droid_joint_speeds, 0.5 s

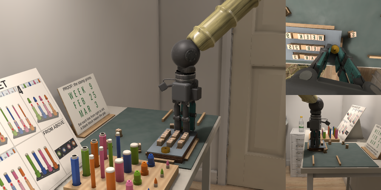R joints 121 13 49 110 -67 -52 51, 639 57 830, 0 0 -100, 44 -90 0, 23. Torso joints 559. Camera -220 688 1236, 84 -47 -27, -49 -87 -3

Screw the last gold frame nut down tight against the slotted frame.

[-0.15, 0.13, 0.17, -0.03, -0.16, -0.18, -1.42, 0.74, 0.001]
